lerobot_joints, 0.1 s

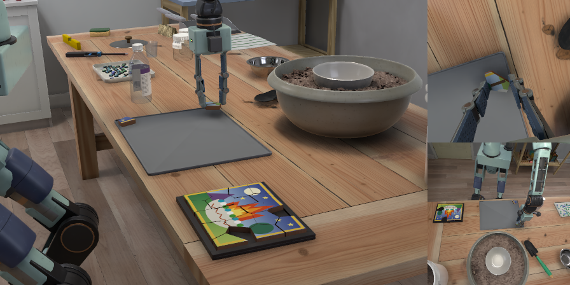R joints -48 61 -24 84 32 41 90, 509 305 51, 1 0 -100, 98 20 1, 41. Torso joints 270. Base. Camera 358 -1178 510, 9 93 -37, 99 -11 -3
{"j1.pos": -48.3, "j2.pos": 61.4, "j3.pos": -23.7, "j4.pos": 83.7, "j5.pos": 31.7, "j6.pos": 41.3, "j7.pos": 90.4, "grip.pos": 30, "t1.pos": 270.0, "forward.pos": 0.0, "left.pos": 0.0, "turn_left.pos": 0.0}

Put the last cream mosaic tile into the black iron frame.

{"j1.pos": -45.1, "j2.pos": 57.9, "j3.pos": -21.6, "j4.pos": 88.6, "j5.pos": 29.4, "j6.pos": 38.8, "j7.pos": 80.4, "grip.pos": 24, "t1.pos": 270.0, "forward.pos": 0.0, "left.pos": 0.0, "turn_left.pos": 0.0}
